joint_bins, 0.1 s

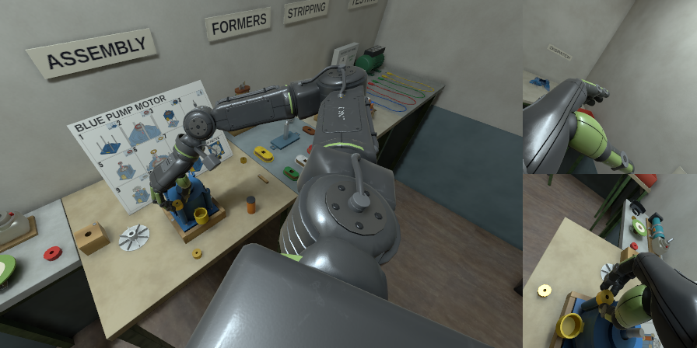R joints 101 83 -113 114 107 -44 -34, 401 -305 962, 1 2 -100, 58 81 2, 15, tips 13 31 124, 25 62 125, 6 62 125, -10 43 56, -22 42 51. L joints 12 109 28 136 43 -73 150, 431 335 1412, 95 -26 -16, -30 -91 -29, 96, tips 15 12 123, 21 -106 124, 4 -106 125, -13 -107 122, -28 -104 102. Torso joints 456. Base. Head -65 45. Camera 54 -74 1427, 30 -64 -71, -91 -43 0

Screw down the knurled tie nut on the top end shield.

128 128 128 128 128 128 128 1 128 127 129 128 129 129 128 128 128 128 128 128 128 128 128 128 128 128 128 128 128 128 255 128 128 128 128 128 128 128 128 128 128 128 128 128 128 128 128 128 128 128 128 128
